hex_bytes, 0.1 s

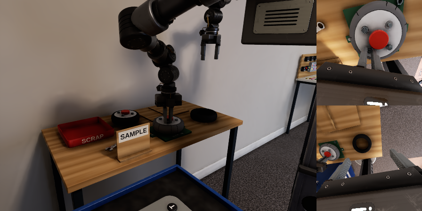R 285 84 1144, 0 100 0, 76 0 65, 110. L 47 341 851, 0 100 0, 98 0 22, 13. Base. Camera 1255, 0 30 95, 100 -1 0

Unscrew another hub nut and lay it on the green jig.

8008008008008008000008008008008037FEA12BFE800800800
